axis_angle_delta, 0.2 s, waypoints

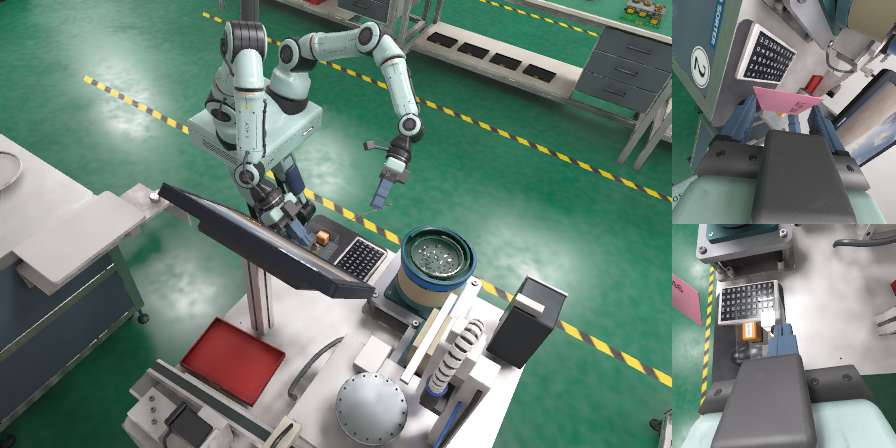R 400 -375 112, 73 3 -68, 5 -100 0, 1. L 499 -178 150, 6 -78 -63, 32 -58 75, 76. Camera 847 -1011 1042, -33 58 -74, 83 55 6

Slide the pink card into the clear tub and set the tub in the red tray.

right position: 0.0 0.0 0.0; rotation: 0.65 -0.72 -0.24 0.1; gripper: 0.0
left position: -1.1 -5.2 7.6; rotation: 0.12 -0.78 -0.62 47.4; gripper: 7.4
